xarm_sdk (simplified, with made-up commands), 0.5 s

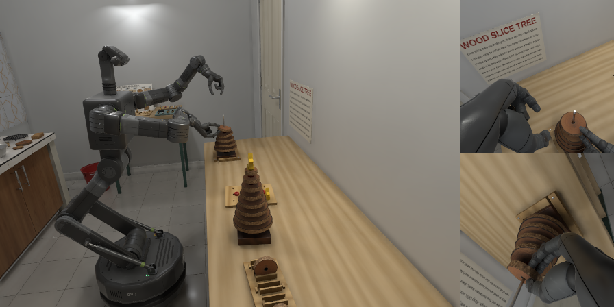R 535 93 177, 96 26 1, 2 -4 -100, 14, tips 15 31 125, 24 61 125, 7 59 125, -10 43 56, -22 42 51. L 548 197 362, -3 -41 -91, -100 9 -1, 19, tips 15 -23 124, 15 -71 125, 6 -43 74, -10 -40 66, -21 -39 60. Base. Camera 499 -1508 628, 6 93 -35, 99 -8 -6
right.set_servo_cartesian([534.9, 93.3, 177.3, -89.4, -2.7, -74.7])
right.set_gripper_position(122)
right.move_thumb(15.5, 31.1, 124.8)
right.move_index(23.8, 60.9, 125.1)
right.move_middle(6.8, 58.9, 125.5)
right.move_ring(-9.9, 42.9, 55.5)
right.move_little(-21.8, 41.7, 50.7)
left.set_servo_cartesian([548.3, 197.0, 362.1, -179.6, -24.1, -95.2])
left.set_gripper_position(173)
left.move_thumb(14.9, -22.7, 123.9)
left.move_index(15.4, -71.1, 125.4)
left.move_middle(6.1, -43.2, 73.8)
left.move_ring(-9.5, -40.0, 66.1)
left.move_little(-21.3, -39.1, 59.6)
base.move(0.0, 0.0, 0.0)

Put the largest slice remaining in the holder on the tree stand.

right.set_servo_cartesian([514.7, 87.4, 178.6, -89.4, -2.7, -74.7])
right.set_gripper_position(153)
right.move_thumb(15.4, 30.2, 123.8)
right.move_index(23.8, 61.9, 125.1)
right.move_middle(7.7, 63.7, 125.0)
right.move_ring(-10.0, 43.1, 55.2)
right.move_little(-21.1, 40.9, 51.5)
left.set_servo_cartesian([548.1, 196.9, 362.1, -179.7, -24.1, -95.3])
left.set_gripper_position(175)
left.move_thumb(15.0, -22.6, 123.9)
left.move_index(15.4, -70.0, 125.3)
left.move_middle(6.0, -43.4, 74.0)
left.move_ring(-9.6, -40.2, 65.4)
left.move_little(-20.9, -39.2, 58.9)
base.move(0.0, -0.1, 0.0)
